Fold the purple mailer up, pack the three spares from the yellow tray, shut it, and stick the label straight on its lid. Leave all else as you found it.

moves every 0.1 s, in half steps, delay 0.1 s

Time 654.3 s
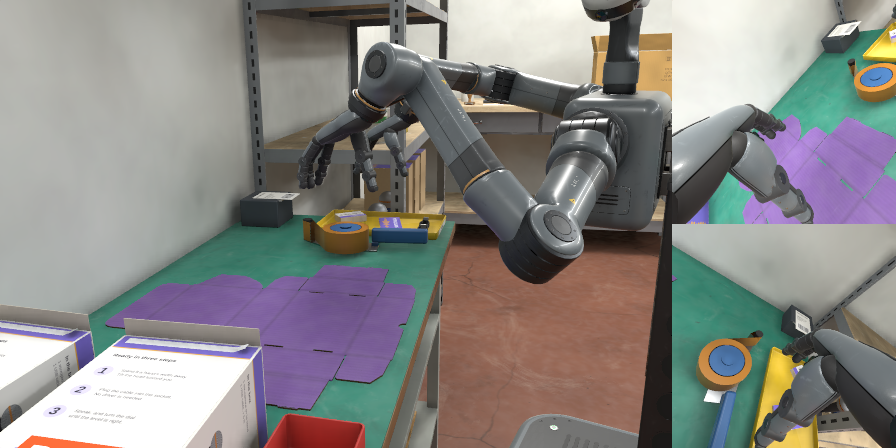C516 R523568603500600500414500552096t517487622i529606624m506607625r482607621e605524657 L499558513501600499585499448096t517513622i529394623m506393625r482393621e569570456

hold
R500496500 L500496500
R500484500e500484500 L500484500e500484500
R500468500e500468500 L500468500e500468500
R503456499e500458500 L502456501e500458500
R503448499e500454500 L503448499e497452501
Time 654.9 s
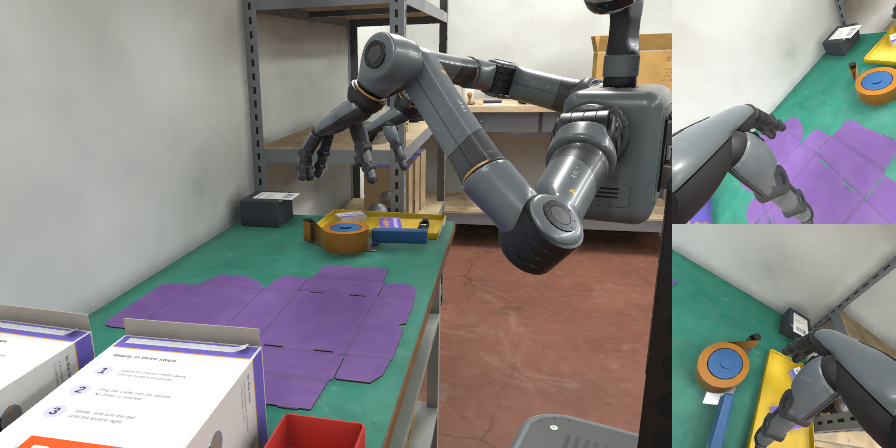C516 R523563603500600500414500552096t517487622i529606624m506607625r482607621e605520657 L499553513501600499585499448096t517513622i529394623m506393625r482393621e568566456

R500448500e500452500 L500448500e497452501
R499454502e500454500 L500452500e498454499
R500460500e500458500 L500458500e500458500
R500458500e500458500 L500458500e500458500
R500456500e500458500 L500458500e500458500
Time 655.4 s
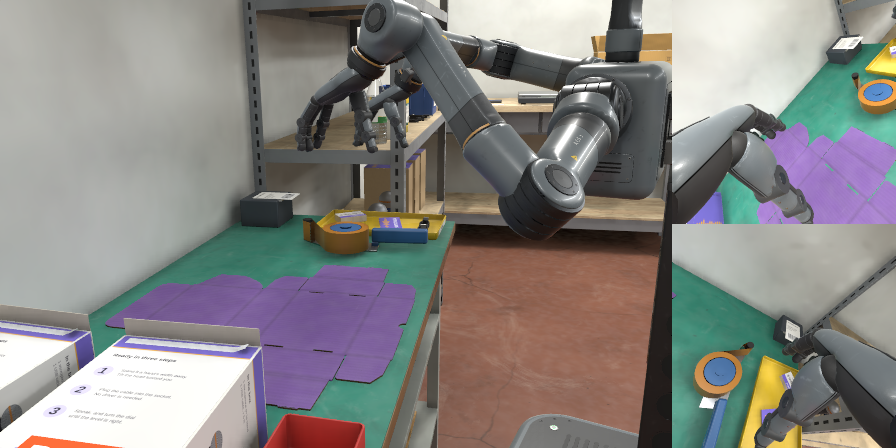C516 R523550603500600500414500552096t517487622i529606624m506607625r482607621e605508657 L499540513501600499585499448096t517513622i529394623m506393625r482393621e568554456

R500460500e500460500 L500460500e500460500
R500462500e500460500 L500462500e500462500
R500464500e500462500 L502464501e503462499
R502470501e499464502 L502470501e506466499
R503484499e499478502 L500484500e506480499
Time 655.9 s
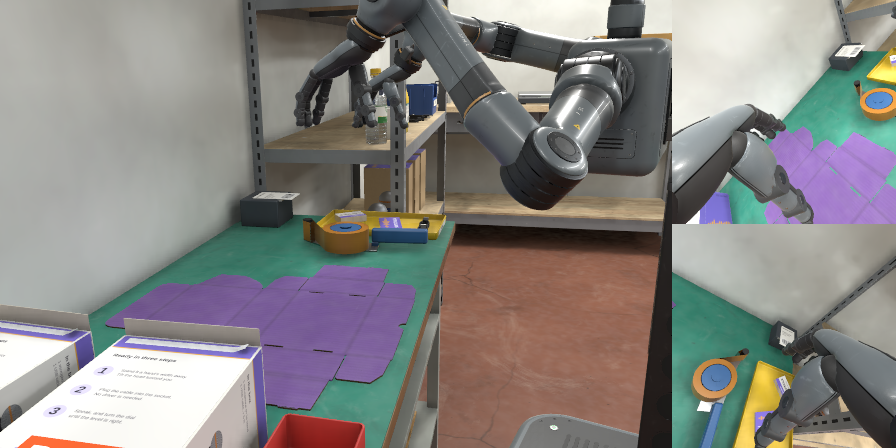C516 R523540603500600500414500552096t517487622i529606624m506607625r482607621e605497657 L499529513501600499585499448096t517513622i529394623m506393625r482393621e568543456

hold
hold
hold
hold
hold
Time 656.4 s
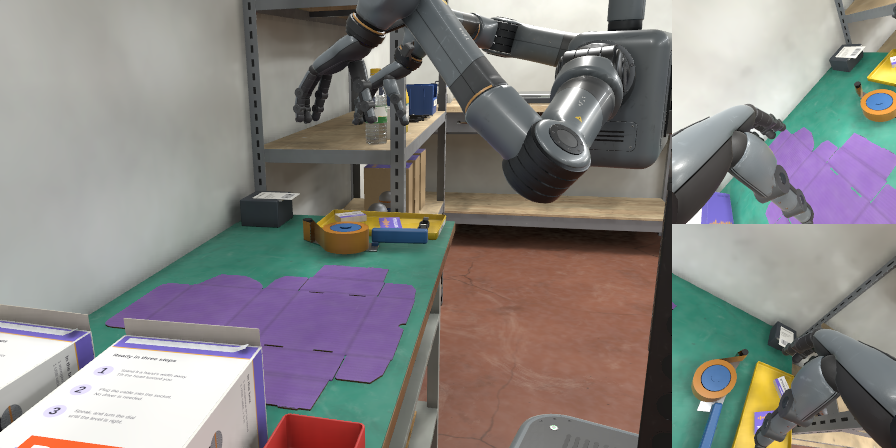C516 R523539603500600500414500552096t517487622i529606624m506607625r482607621e605495657 L499529513501600499585499448096t517513622i529394623m506393625r482393621e569540456

B499500497
B498500490
B496500480
R501500503 B493500469
L502498504 B491500460
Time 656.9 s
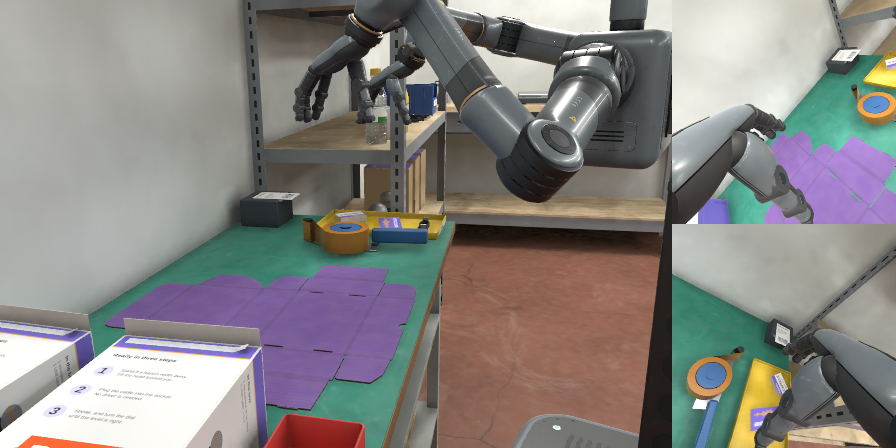C516 R526539607500600500416500555096t517487622i529606623m506607625r482607621e609494658 L499529518501600499583499445096t517513622i529394623m506393625r482393621e567540457

R503498502 B489500452
R503498502 B487501445
L502498501 B486501439
L502498501 B485501433
B483501428
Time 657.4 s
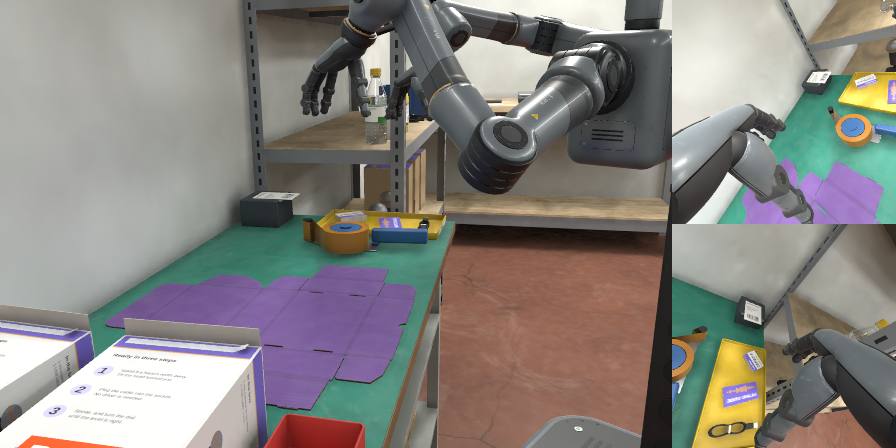C516 R545539626500600500429500570096t517487622i529606623m506607625r482607621e634494660 L501528544500600499571499429096t517513622i529394623m506393625r482393621e556540471

B482501423
R503498499 B482501420
L502498501 B481502418
B481502417
B481502417
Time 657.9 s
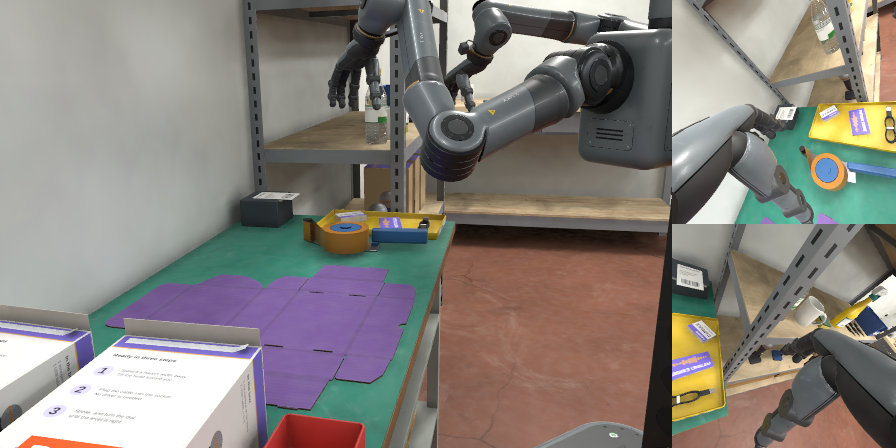C516 R579539647500600500452500588096t517487622i529606623m506607625r482607621e673494654 L512528582500600499547499412096t517513622i529394623m506393625r482393621e544540494

L501500498 B481502420
B482502422
B483501427
B484501431
B485501436
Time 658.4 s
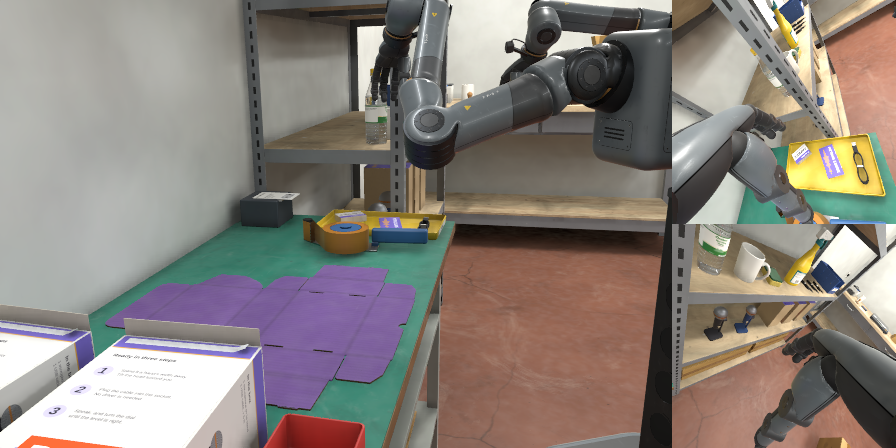C516 R617539657499600500480500598096t517487622i529606623m506607625r482607621e710494636 L535528614500600499520499402096t517513622i529394623m506393625r482393621e539540522

R498500499 L498500499 B486501441
B488501450
B490501458
R497500501 L497500498 B492501466
B494501475
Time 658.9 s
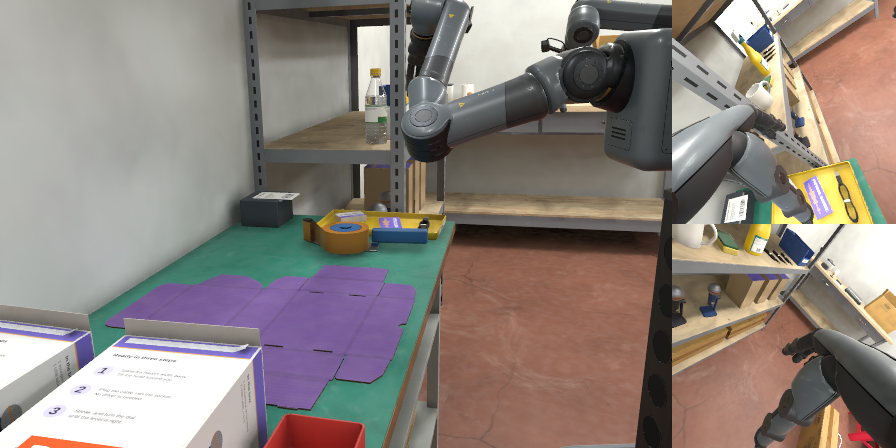C516 R643539657499600500499500600096t517487622i529606623m506607625r482607621e731495617 L554528631500600499500499400096t517513622i529394623m506393625r482393621e541540541

R497500501 B497501484
L498500499 B498501493
R497500501 B494501498
B483501500
B470500501
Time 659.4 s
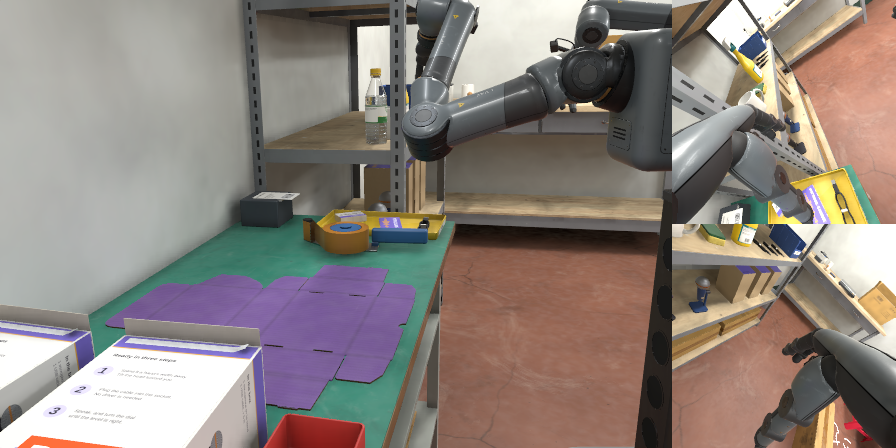C516 R648539656500600500504500600096t517487622i529606623m506607625r482607621e736494611 L558529633500600499496499400096t517513622i529394623m506393625r482393621e542540545

B458500503
B448500504
B441500502
B438500502
B438500502
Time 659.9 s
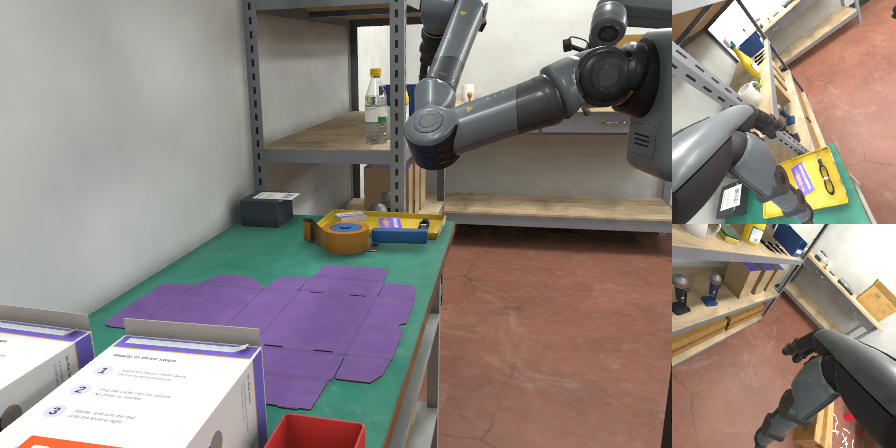C516 R648539629500600500504500600096t517487622i529606623m506607625r482607621e735494587 L557528607500600499495499400096t517513622i529394623m506393625r482393621e541540522

B440500501
B445500501
B453500501
B464500501
B477500501
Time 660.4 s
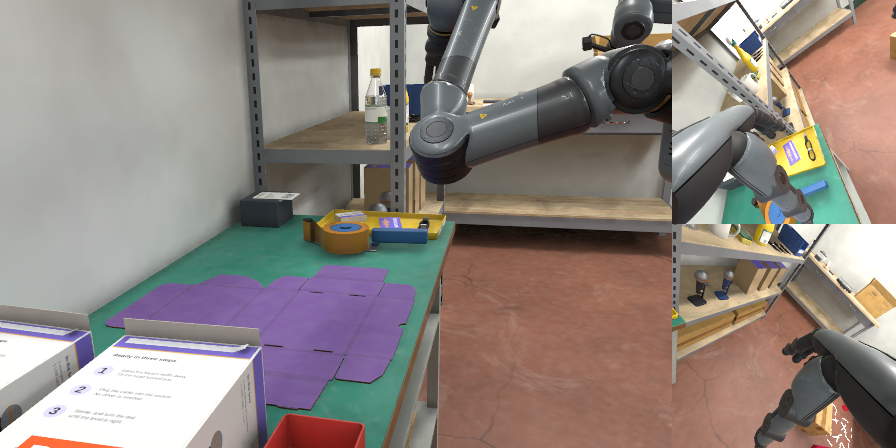C516 R646538599500600500504500600096t517487622i529606623m506607625r482607621e733494556 L556528577500600500495500400096t517513622i529394623m506393625r482393621e539540492

B490500501
B499500504
B503500508
B504500516
B504500524
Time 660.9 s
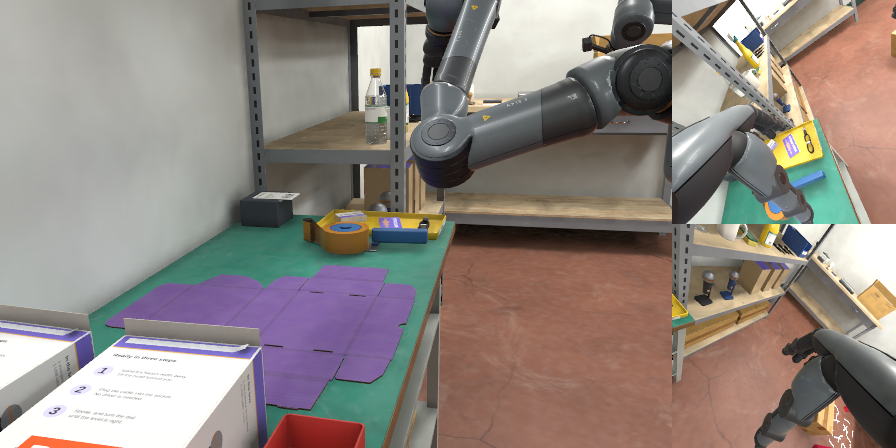C516 R643539597500600500502500600096t517487622i529606623m506607625r482607621e731494552 L553528572500600499498499400096t517513622i529394623m506393625r482393621e539540484

R498498496 L499498494 B505500533
L498500496 B507500541
R497500501 B508500548
B509500554
R498500499 L498500499 B510500559
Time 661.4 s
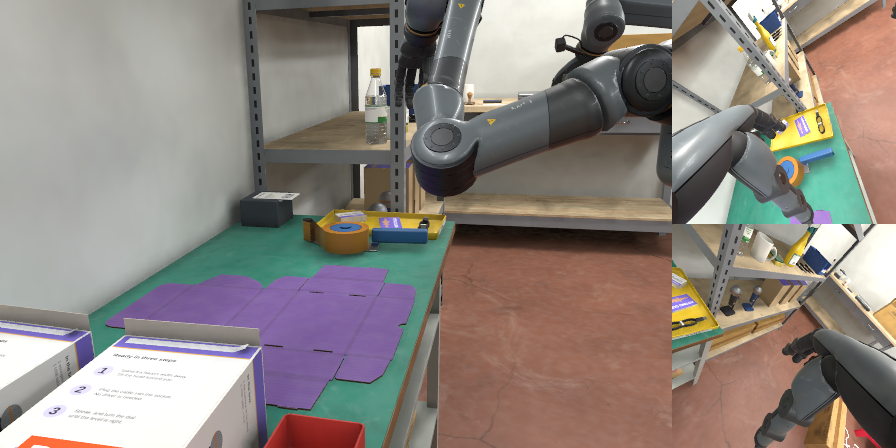C516 R623539596500600500487500599096t517487622i529606623m506607625r482607621e719494563 L538528558500600499512499401096t517513622i529394623m506393625r482393621e537540470

B511500565
B512500570
B512501575
B513501578
B513501580
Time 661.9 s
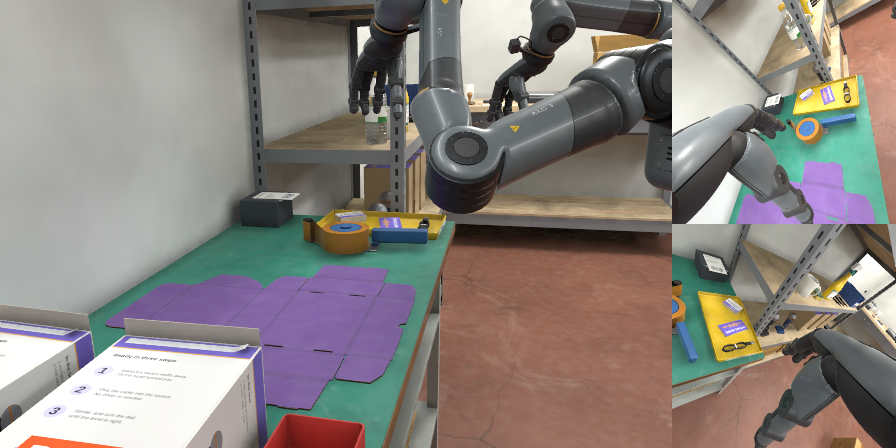C516 R589539587500600500462500593096t517487622i529606623m506607625r482607621e691494580 L517528529500600499537499407096t517513622i529394623m506393625r482393621e538540445

L499500497 B514501582
B514501584
B514501584
B514501583
B514501582
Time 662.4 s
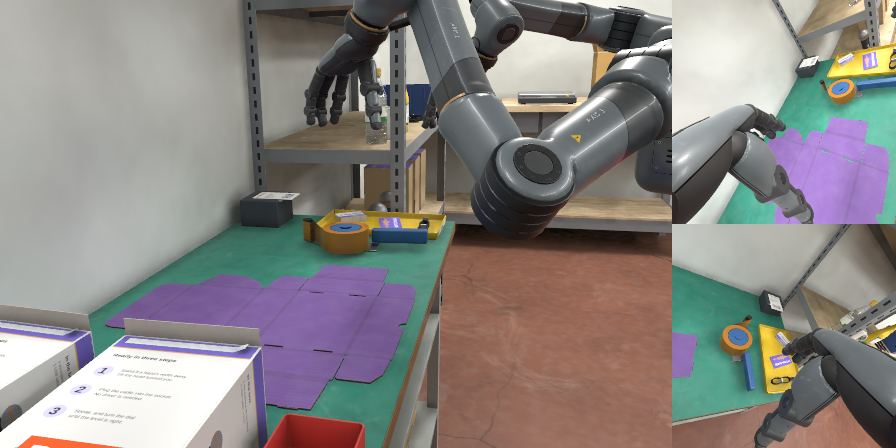C516 R550539563500600500433500574096t517487622i529606623m506607625r482607621e644494591 L501528484500600499566499425096t517513622i529394623m506393625r482393621e551540410

B513501581
B513501578
B512501575
B512501570
L502498501 B511501565
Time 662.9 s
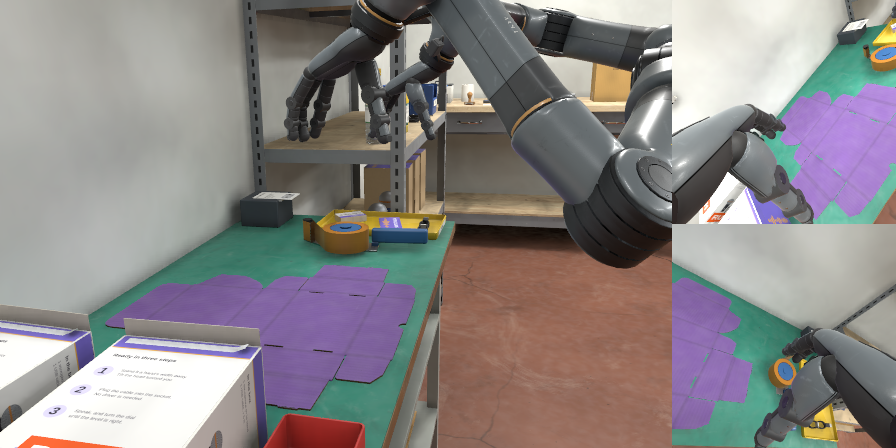C516 R527539537500600500416500554096t517487622i529606623m506607625r482607621e614494589 L501529447501600499584499445096t517513622i529394623m506393625r482393621e566540391

B510501560
B509501554
B508501548
L501500503 B507501541
B506501534
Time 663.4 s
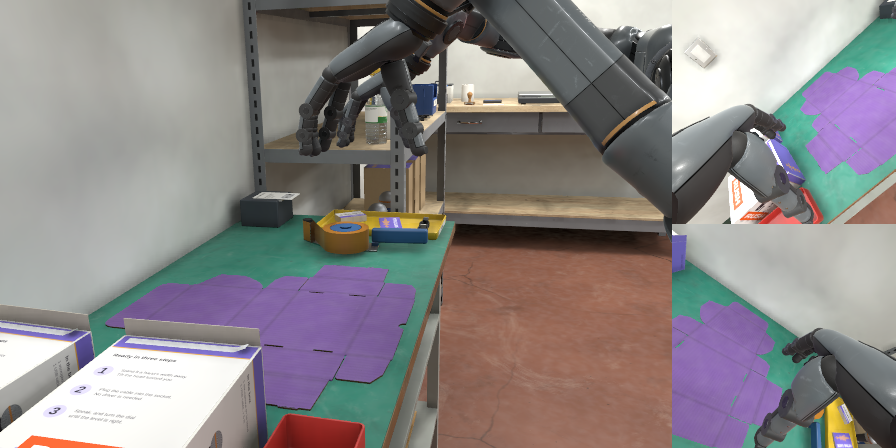C516 R514539512500600500407500536096t517487622i529606623m506607625r482607621e587494581 L507528419501600499593499464096t517513622i529394623m506393625r482393621e584540377

B504501527
R501500503 B503501519
B502500511
R502498504 L499498502
hold
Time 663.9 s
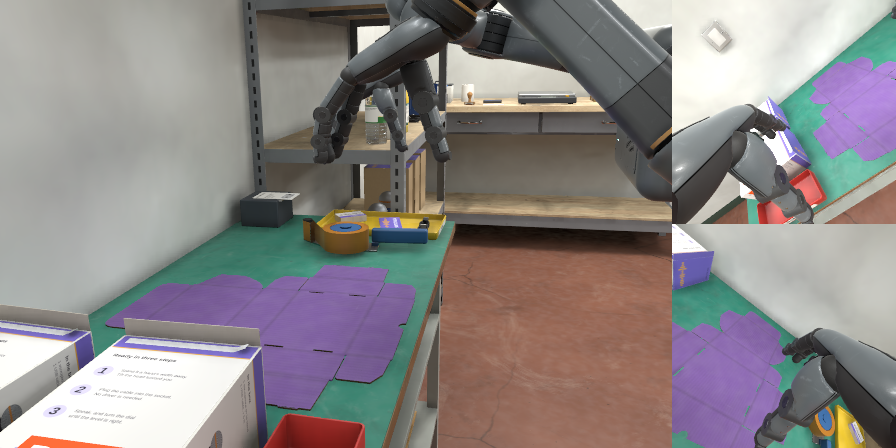C516 R510539502500600500404500528096t517487622i529606623m506607625r482607621e576494576 L510528409501600500596499471096t517513622i529394623m506393625r482393621e592540372

hold
L502500501
hold
hold
hold
hold
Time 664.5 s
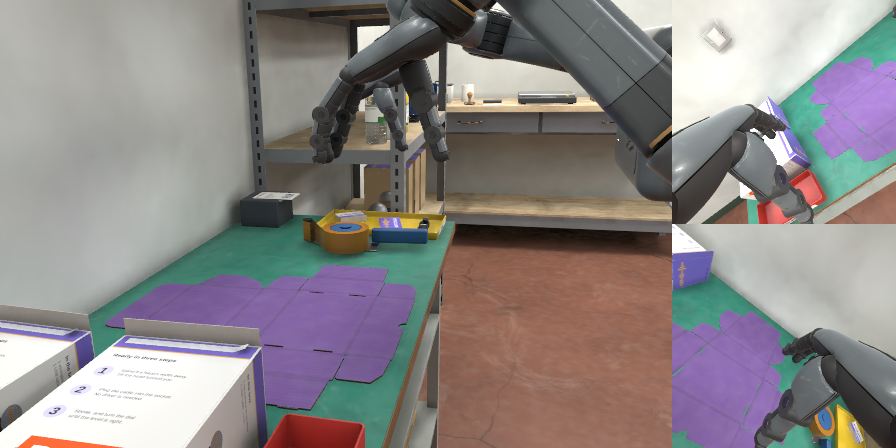C516 R510539503500600500404500529096t517487622i529606623m506607625r482607621e576494576 L510528410501600499596499471096t517513622i529394623m506393625r482393621e591540372

R501500498498500499500
R503504492494500498500
R508508481484502494500
R513512470474504492500e499512504
R518514459464506488500e500518507
R523512448455510485500e501526510
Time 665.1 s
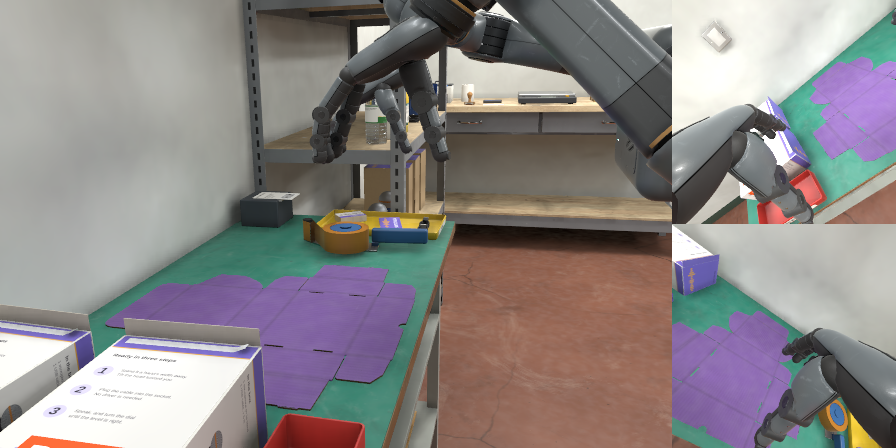C516 R512540499504599489405507529096t517487622i529606623m506607625r482607621e576496577 L510528410501600499596499471096t517513622i529394623m506393625r482393621e591540372

R528506437444514480500e501532513
R531496432436518474500e503540517
R532482427426524467500e505544518
R529468428418530460500e508548520
R520448434412536451500e509556518
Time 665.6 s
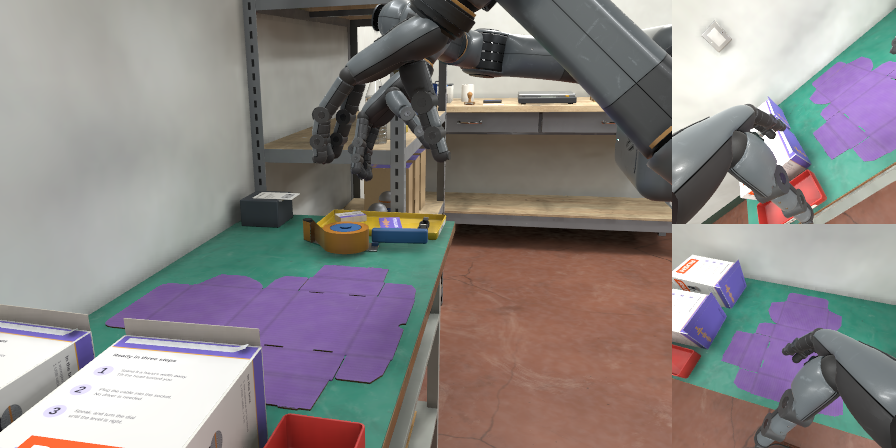C516 R520539480517576438415543530096t517487622i529606623m506607625r482607621e576505580 L510528410501600499596499471096t517513622i529394623m506393625r482393621e591540372

R509428446406540442500e511566517
R493410464401546432500e517564521
R474404492397550420500e522568522
R447400525394554410500e526572519
R425408558391554401500e529574517
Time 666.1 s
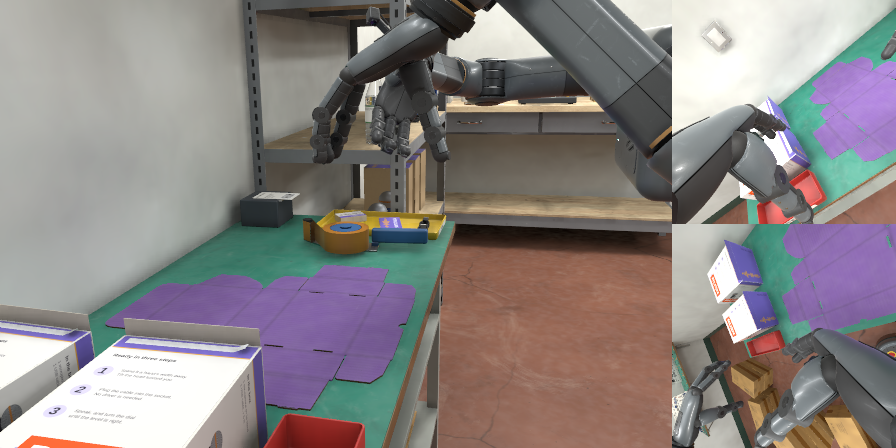C516 R520516467502492400464593492096t517487622i529606623m506607625r482607621e580521584 L510528410501600499596499471096t517513622i529394623m506393625r482393621e591540372

R408424588388552394500e532572514
R399444605385550388500e529564510
R399466608385544388500e523554501
R411490594388538390500e514542493
R425512573395532394500
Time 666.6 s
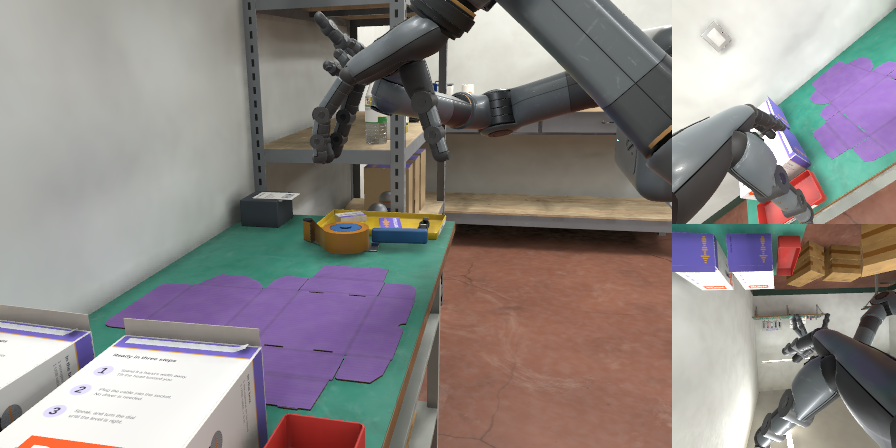C516 R493496491425449458521543412096t517487622i529606623m506607625r482607621e587537588 L510528410501600499596499471096t517513622i529394623m506393625r482393621e591540372

R441534552400528397500
R455556535404526398500e496522481
R471580522407524397500e496524478
R489598509414526397500e496518481
R506608499422528397500e495514482
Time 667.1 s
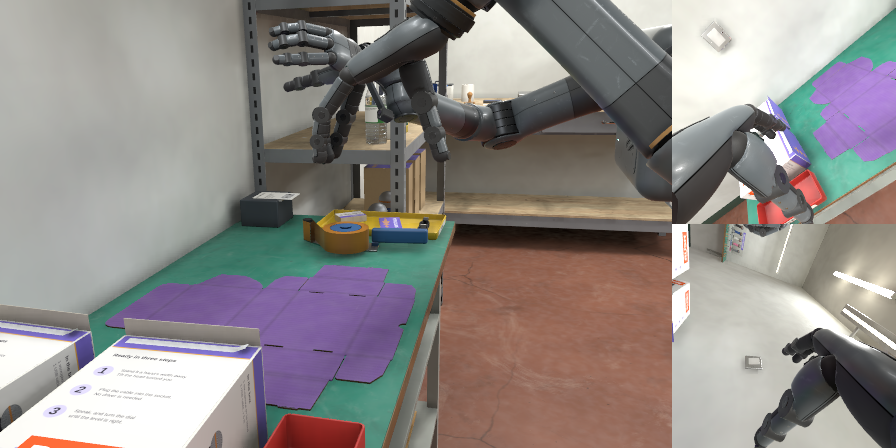C516 R477514506406535497480440422096t517487622i529606623m506607625r482607621e587544583 L510528410501600499596499471096t517513622i529394623m506393625r482393621e591540372

R525612488429528400500e497514483
R537612491442530406500e497512486
R541604503458534415500e499510490
R540596527473540425500e501512491
R533586551484544437500
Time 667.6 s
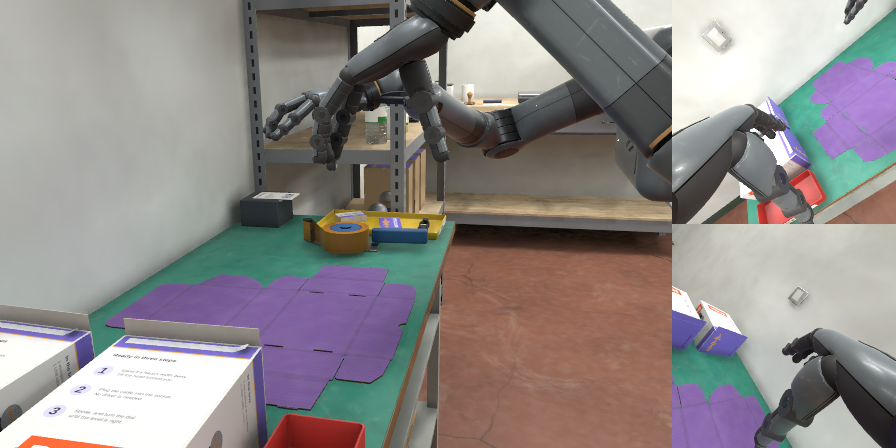C516 R485542505456588482418452467096t517487622i529606623m506607625r482607621e586547580 L510528410501600499596499471096t517513622i529394623m506393625r482393621e591540372

R526578573495546446500
R523570588504544455500e510514499
R524560590508542459500e510514499
R526552587509540465500e510512499
R526544580510536471500e509510501
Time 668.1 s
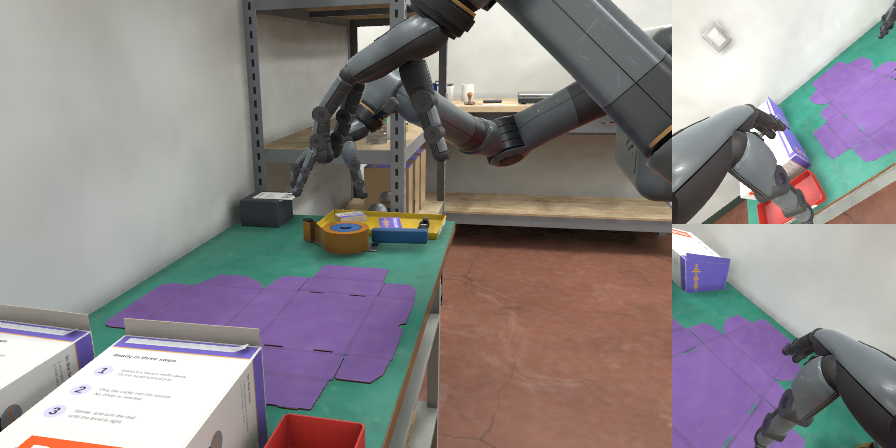C516 R494564524496599486400497508096t517487622i529606623m506607625r482607621e589551579 L510528410501600499596499471096t517513622i529394623m506393625r482393621e591540372

R527536568509530475500e509510501
R524530557509524479500e506508502
R521522545507520483500e504506501
R517516533504516486500
R511510519504510491500
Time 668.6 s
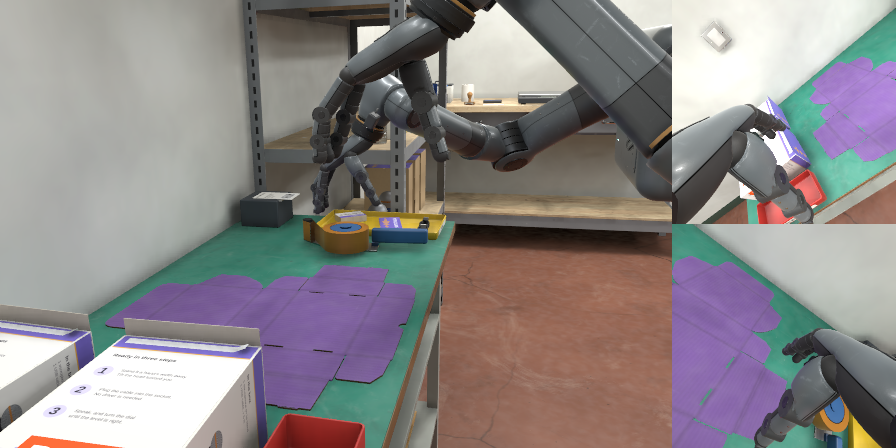C516 R502574542517598491409519537096t517487622i529606623m506607625r482607621e591554580 L510528410501600499596499471096t517513622i529394623m506393625r482393621e591540372

R506504509
hold
hold
hold
Rm500495500r500499500
Rm500471496r502482501
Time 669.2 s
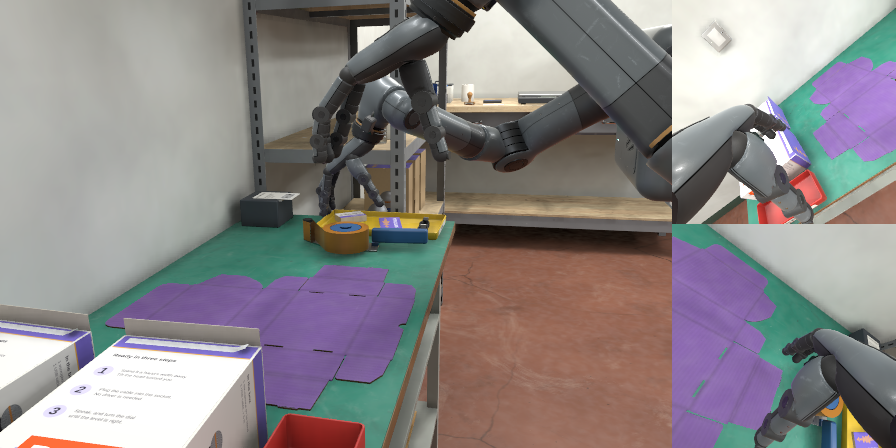C516 R504574543519598492410521539096t517487622i529606623m506607625r482607621e591554580 L510528410501600499596499471096t517513622i529394623m506393625r482393621e591540372

Rm500446478r504452490
Ri500499500m500446461r505438462
Rm500467456r503455450
Rr501481461
Rr500497480
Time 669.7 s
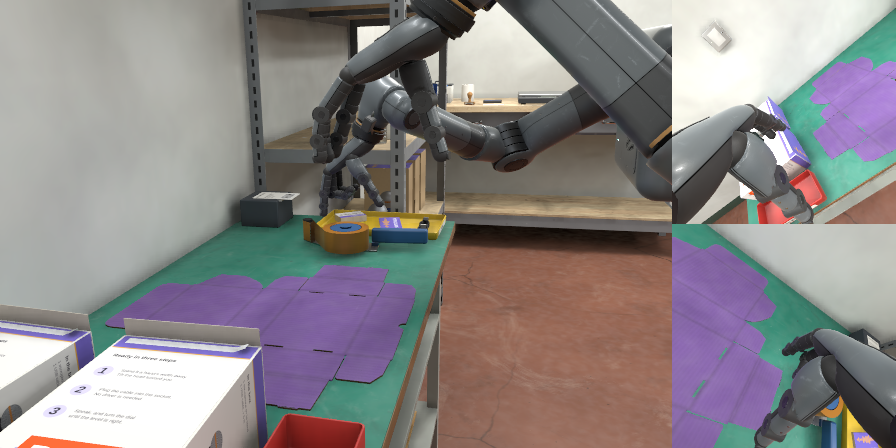C516 R504574543519598492410521539071t517487622i529605624m506545582r487541580e591554580 L510528410501600499596499471096t517513622i529394623m506393625r482393621e591540372

Rm500499496r500500492
Rr500500495
Lm500505500r500501500
Lm500529496r502518501
Lm500553478r504547491
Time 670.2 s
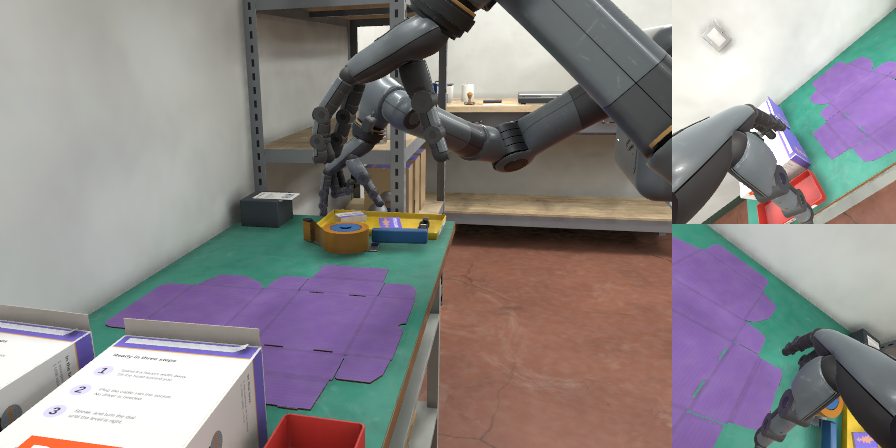C516 R504574543519598492410521539071t517487622i529605624m506544575r487541567e591554580 L510528410501600499596499471096t517513622i529394623m506396625r482394621e591540372

Li500501500m500553461r505563462
Lm500533456r503546446
Lr501520457
Lm500503487
Lm500501496r500500495
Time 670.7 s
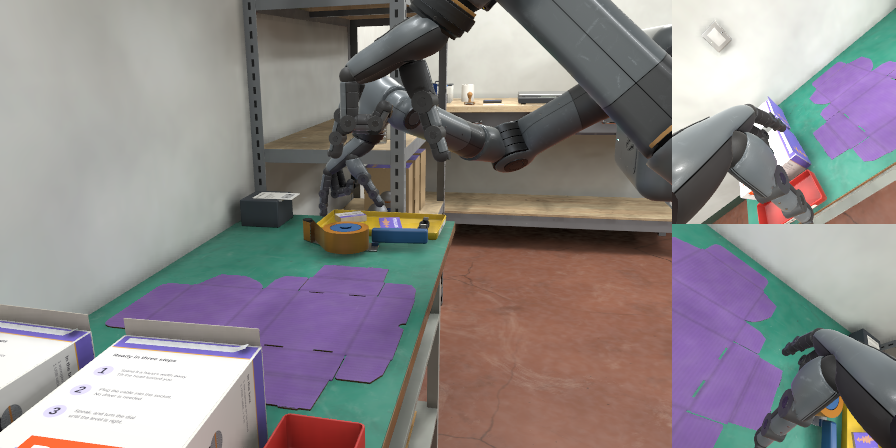C516 R504574543519598492410521539071t517487622i529605624m506544575r487541567e591554580 L510528410501600499596499471071t517513622i529395624m506455577r487460570e591540372

R499502502t500502501i499494502 L498504503t500498501i499506502r500500498
R492514504t500507502i499487502 L478530514499498497500t500493502i499513502
R483528508t500511502i499484499 L456560531499496494500t500489502i499516499
R477536509t500510501i499489497 L441576538499494494500t500490501i499511497
R476536508t500511499i500491491 L438578538499494494500t500489499i499509491
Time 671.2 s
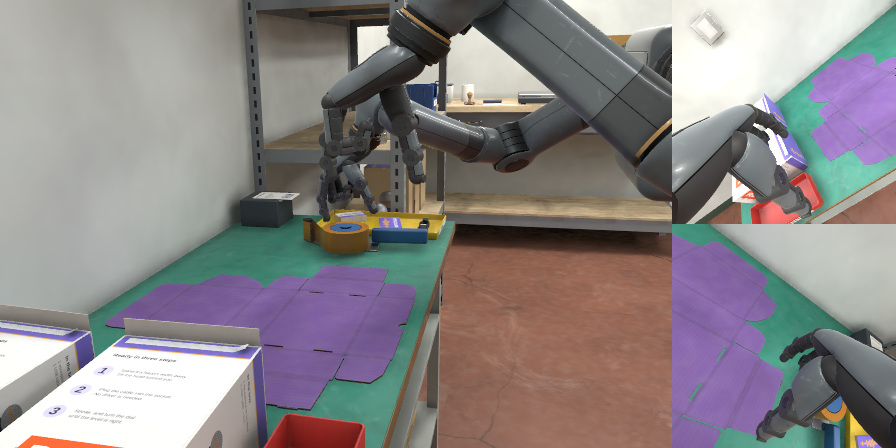C516 R501578544519598492410521539055t517495624i527590624m506544575r487541567e591554580 L504537414504600499596496473055t517505624i527410625m506456575r487460567e590539372

R477536506t500510493i499489485 L440578539499494494500t500490493i499511485
R479534506t500511488i499489487 L443578539499494494500t500489488i499511487
R481536507t500512485i500497493 L443578539499494494500t500488485i500503493
R480538508t500511489i500497498 L440578539499494494500t500489489i500503498
R480538508t500503500i500496499 L440578539499494494500t500497500i500504499r500500499
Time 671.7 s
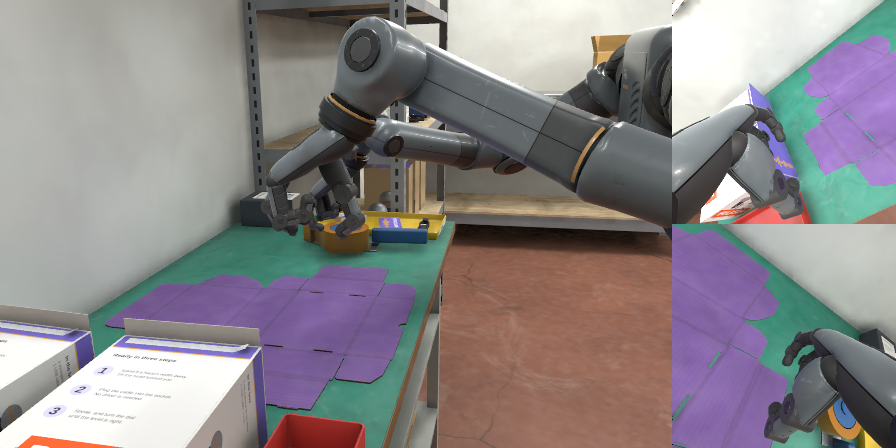C516 R495588546519598492410521539030t517514611i527577609m506544575r487541567e590555577 L489558425511599497597489478031t517487611i527423609m506456575r487460567e581536375

R481538507t500498500i500498500 L440578539501494496500t500502500i500502500r500499500
R482538505t500502498i500499500 L440578539501494496500t500498499i500501500
R485538504t501511495i500494498m500500498r500500498 L440580539499494494500t501489495i500506498m500500498r500500499
R485538504t500499498i500499500m500501500r500499500 L441580538499494494500t500501498i500500501m500500501r500501500
R485540504t500500499 L441580538498494496500t500500499i500501500m500500501
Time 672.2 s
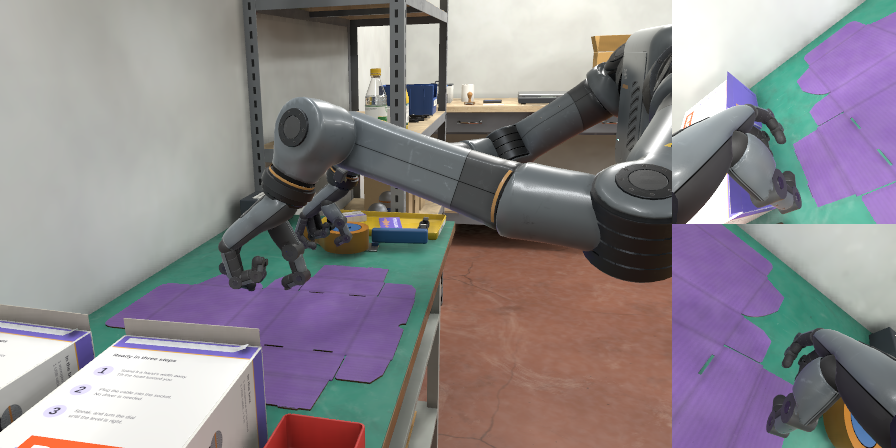C516 R490599548519598492410521539020t518521607i526571608m506544574r487541566e589555574 L473579435518598497597482483020t518479608i526429608m506456574r487459566e567542386

R484540506t499497500i500503501m500500501r500500501 L445584533499494497500i500497501m500500501r500500501
R487536506 L449588526499496497500
R491522503 L453594519
R496508502502500501500 L461592515
L477560509
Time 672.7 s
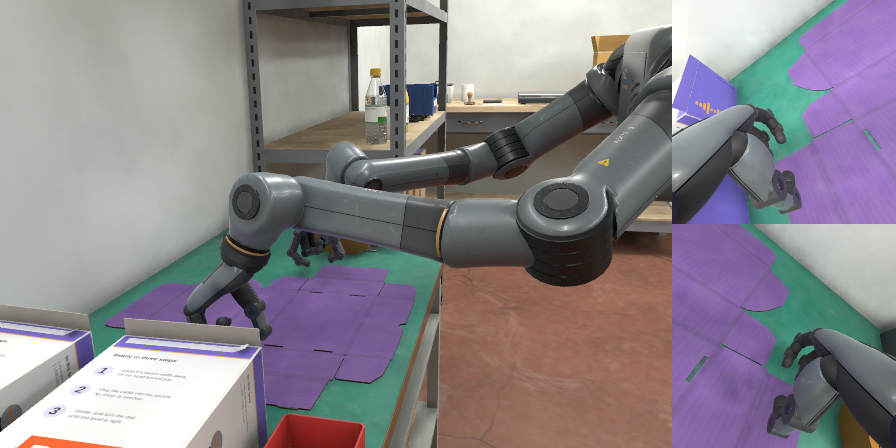C516 R487607549519598492410521539024t517518607i526574609m506544575r487540567e587556570 L459603443522598497597478487024t517481607i526426609m506456575r487460567e556549403

L491522503
hold
hold
R502516497 L503518502
R504532493 L505532503
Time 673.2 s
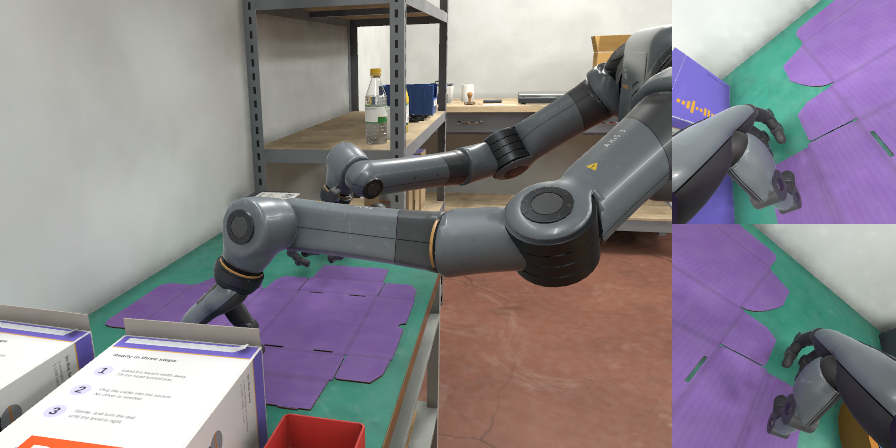C516 R487607549519598492410520539024t517518607i526574609m506544575r487540567e587556570 L457608444520598497597479486024t517481607i526426609m506456575r487460567e555551408

R503532495 L505532503
R501518498 L502518501
R502508501t500500501 L500510500
R503508499i500501501
Ri500501501 Li500499501
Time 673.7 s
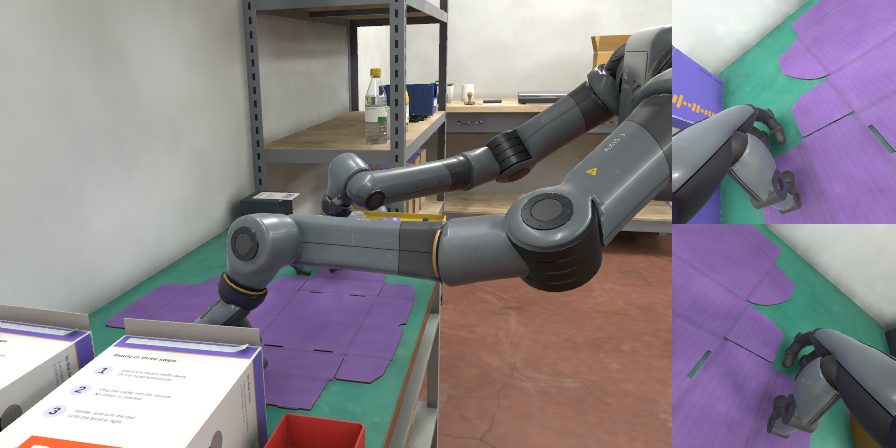C516 R487612548518598492410520539024t517518608i526573608m506544575r487540567e588557569 L458614444520598497597480486023t517481607i526427608m506456575r487460567e555553409

hold
R502506497i500502502 L502504501i500498501
R508504488 L513504506
R516502479 L526502512i500498501
R527504482 L533504515
R536506493e523514523 L537504513i500499501
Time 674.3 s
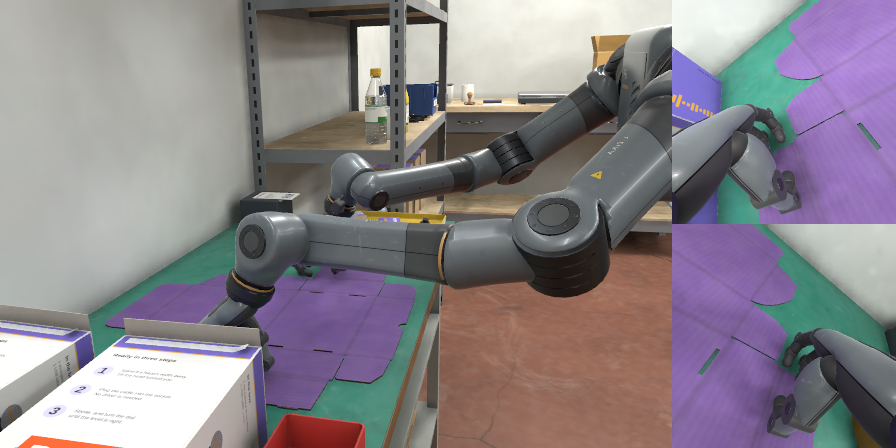C516 R489612546518598492410520540025t517518608i527575609m506544575r487540567e589558569 L461613446520598497597480487024t517481607i527425609m506456575r487460567e557554407

R544506503 L543506512
R551506510499502497500i500499501 L546506514499502497500i500501501
R557506512 L552506515
R562506515499502497500i500498501 L555506515499502497500i500502501
R565506517i500498500 L558508517499504497500i500502501
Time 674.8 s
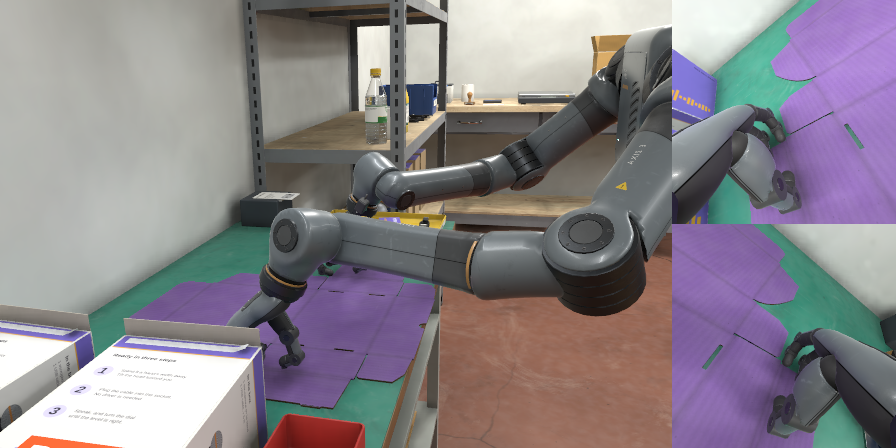C516 R501612547517598492410519540025t517518608i527576610m506544575r487540567e597563576 L472613449519598497597480486025t517481607i527424609m506456575r487460567e564557401

R566506520499502497500i500498500 L560508521i500502501
R566506520i500498500 L562508522i500502501
R565506522501502496500 L562508522e526504479
R562506522 L562508522
R557506523499500497500i500499500 L560508521
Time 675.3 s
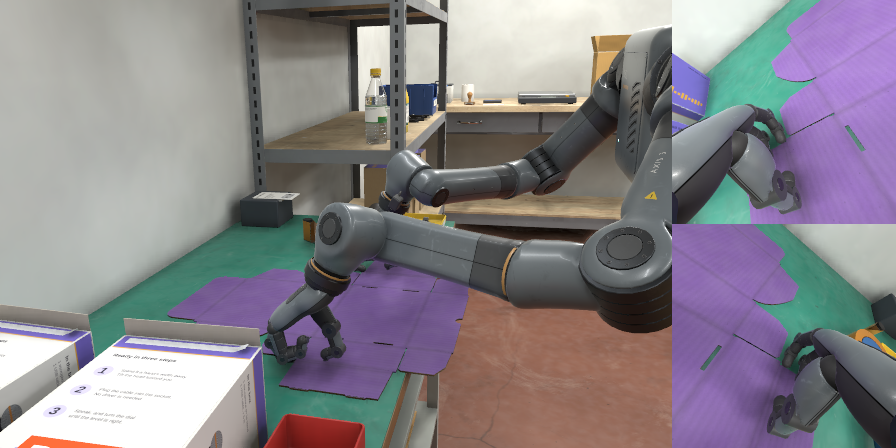C516 R518612552518598492411519542024t517518608i526574609m506544575r487540567e612568584 L487613454519598497597481485024t517481607i526426609m506456575r487460567e572559395

R549506523499498497500e544498527 L558510522i500501500
R542506523e537494524 L553510521
R533504519499498497500 L546510518499498494500
R525504517499496497500 L538508515
R516504513 L525508509
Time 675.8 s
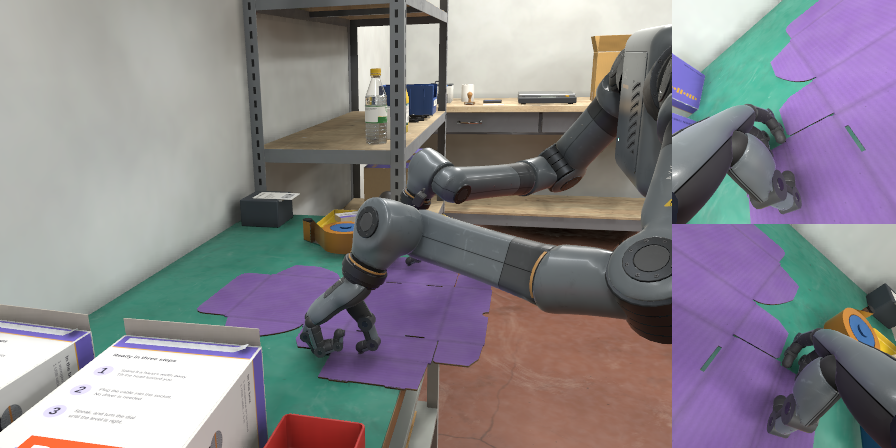C516 R528612557518598492410520540024t517518608i526573609m506544575r487540567e623568591 L499613459519598498597481486024t517481607i526427609m506456575r487460567e578561392

Ri500500501 L514508504499500497500
Ri500501501 L506508502i500500501
hold
L503508502
R498506503 L501508503 B499500500
R492506504i500502501 L497508505 B496500500
